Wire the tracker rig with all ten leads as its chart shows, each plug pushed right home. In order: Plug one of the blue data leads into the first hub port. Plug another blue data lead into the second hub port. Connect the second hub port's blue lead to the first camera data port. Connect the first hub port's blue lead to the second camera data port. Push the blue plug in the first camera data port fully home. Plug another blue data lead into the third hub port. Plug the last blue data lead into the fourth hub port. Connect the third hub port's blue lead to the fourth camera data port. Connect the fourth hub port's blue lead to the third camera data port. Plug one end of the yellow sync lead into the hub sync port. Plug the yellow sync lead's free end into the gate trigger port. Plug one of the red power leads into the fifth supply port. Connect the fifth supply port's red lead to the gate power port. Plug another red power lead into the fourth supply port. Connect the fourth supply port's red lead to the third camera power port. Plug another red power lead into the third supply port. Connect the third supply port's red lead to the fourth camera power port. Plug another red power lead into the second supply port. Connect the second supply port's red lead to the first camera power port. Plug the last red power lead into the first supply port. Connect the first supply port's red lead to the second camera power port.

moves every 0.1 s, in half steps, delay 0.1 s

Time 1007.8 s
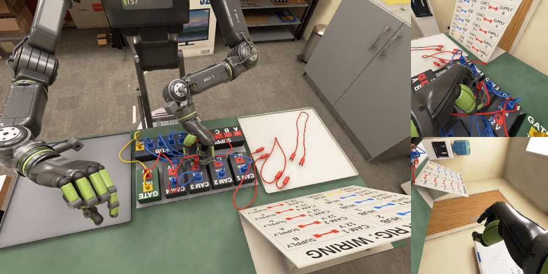C555 R459591272550547428580444519013t515527624i515567625m506543574r490541566l478539559e386586368 L498632318481577440403494523002t518466606i518443608m506455563r490457556l479458551e538597406

R509500506500498504500
R521504511500494512500
R536508516499488522500 L501498502
R547514518499486529500
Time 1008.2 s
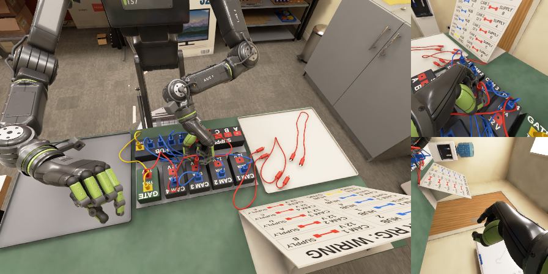C555 R462592273550550429583449522013t515527624i515567625m506543574r490541566l478539559e386585368 L498632318481578440403494523002t518466606i518443608m506455563r490457556l479458551e538597406

R553518521496484531500
R557518524491484531500
R558518525488484531500
R555520525487486529500
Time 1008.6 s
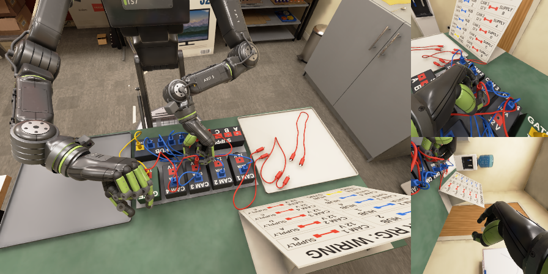C555 R475598278544559432590473535013t515527624i515567625m506543574r490541566l478539559e393579364 L498632318481578440403494523002t518466606i518443608m506455563r490457556l479458551e538597406

R555520525485484526500
R554520526483482525500
R554520526480482522500e539488495
R552522524478480518500e541492498
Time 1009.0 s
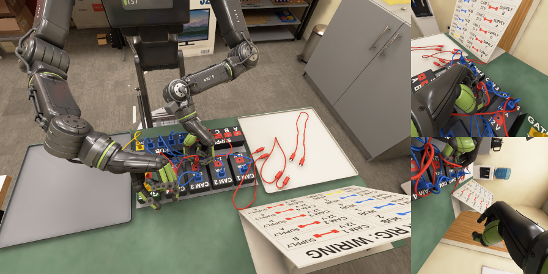C555 R486602282542558430588493547013t515527624i515567625m506543574r490541566l478539559e399577363 L498632318481578440403494523002t518466606i518443608m506455563r490457556l479458551e538597406

R552522524476478515500e543498501
R552524524476478510500
R552522524475478506500
R551522525474480504500
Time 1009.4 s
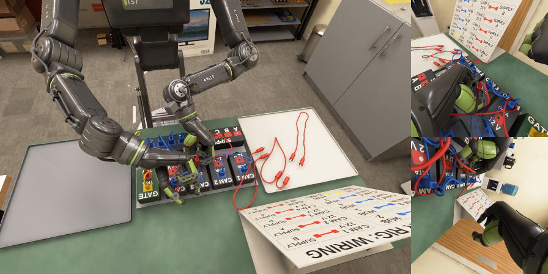C555 R498608287549549428579511561013t515527624i515567625m506543574r490541566l478539559e408577363 L498632318481578440403494523002t518466606i518443608m506455563r490457556l479458551e538597406

R540518520480486503500
R526512515488490500500
R512502509494494499500
R501500506497498499500
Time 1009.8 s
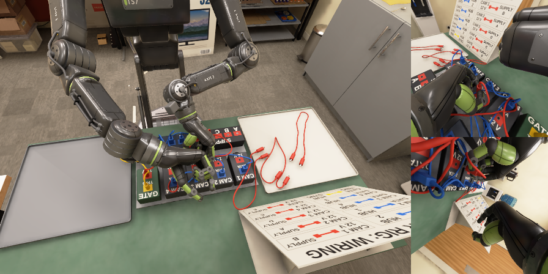C555 R506611290556541428572520566013t515527624i515567625m506543574r490541566l478539559e415579365 L499632318481578440403494523002t518466606i518443608m506455563r490457556l479458551e538597406

hold
hold
L498500501
L498502501499498498500
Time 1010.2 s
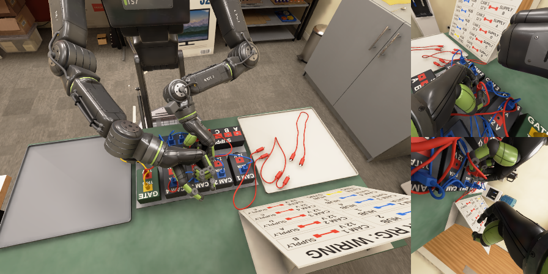C555 R506611290556540428572520567013t515527624i515567625m506543574r490541566l478539559e415579365 L499632318481578440403494523002t518466606i518443608m506455563r490457556l479458551e538597406

L498504501
L498506501497498499500
L498508501496498498500
L497510502498498497500
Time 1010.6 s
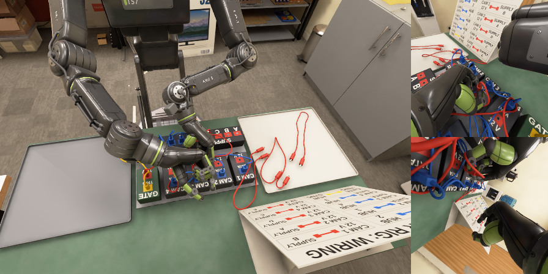C555 R506611290556540428572520567013t515527624i515567625m506543574r490541566l478539559e415579365 L498633318483577438403495522002t518466606i518443608m506455563r490457556l479458551e537597406

L497510502498498497500
L497508502498496497500
L498504501
L498502501
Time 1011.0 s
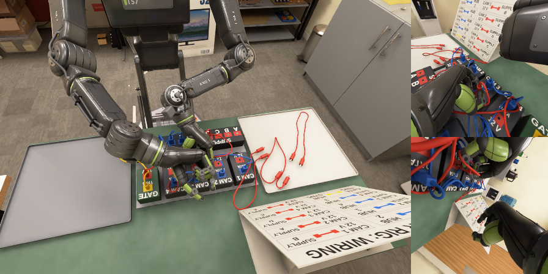C555 R506611290556540428572520567013t515527624i515567625m506543574r490541566l478539559e415579365 L498636317486576437402498520002t518466606i518443608m506455563r490457556l479458551e535598406

R499496503 L498500501
hold
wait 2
L501498502
L501500502
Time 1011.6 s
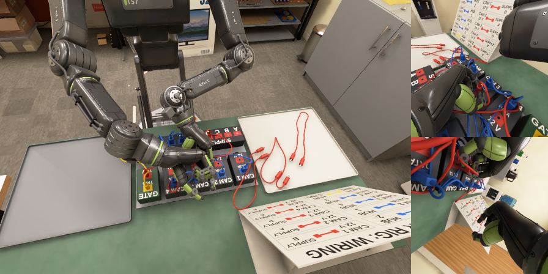C555 R506611290556540428572520567013t515527624i515567625m506543574r490541566l478539559e415579365 L498636317486576437402498520002t518466606i518443608m506455563r490457556l479458551e534599406

L499502503499500498500
L499502503e500496496
L499502503
L500500500
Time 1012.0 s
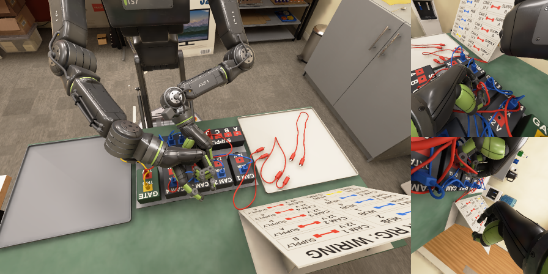C555 R506611290556540428572520567013t515527624i515567625m506543574r490541566l478539559e415579365 L498637317486576437402499520002t518466606i518442608m506455563r490457556l479458551e535598405

hold
Li501507497
hold
hold
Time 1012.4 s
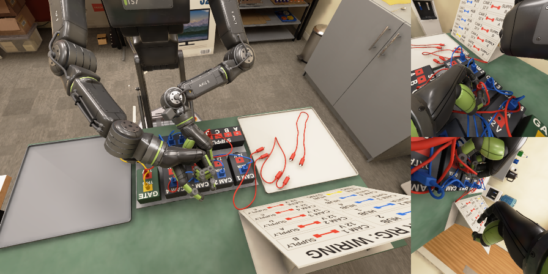C555 R506611290556540428572520567013t515527624i515567625m506543574r490541566l478539559e415579365 L498637317486576437402499520002t518466606i518442608m506455563r490457556l479458551e535598405

L498502504t501492496i502509495
L499504506t501490495i502511494
L499504506t501488495i503512493
Lt501487493i503514491
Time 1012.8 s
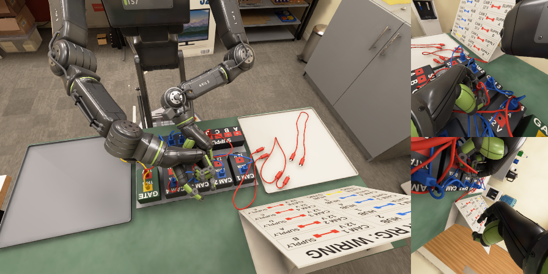C555 R506611290556540428572520567013t515527624i515567625m506543574r490541566l478539559e415579365 L498637318486576437402499520002t518466606i520443609m506455563r490457556l479458551e535599406

Lt501485492i502516490
Lt502484492i498515490
Lt503482490i502518487
hold
